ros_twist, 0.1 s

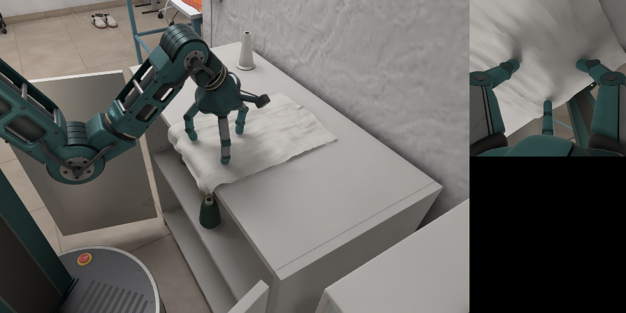R 393 281 818, 0 0 -100, -53 -85 1, 105, tips 0 -60 152, 52 30 153, -53 31 153. Camera 570 -262 1287, -19 72 -67, 97 26 1

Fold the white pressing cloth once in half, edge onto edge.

twist: {linear: {x: 0.002, y: 0.007, z: 0.060}, angular: {x: 0.00, y: 0.00, z: 0.00}}
gripper: {position: 0.104}
thumb: {thumb_x: 0.000, thumb_y: 0.000, thumb_z: 0.000}
index: {index_x: 0.000, index_y: 0.000, index_z: 0.000}
middle: {middle_x: 0.000, middle_y: 0.000, middle_z: 0.000}
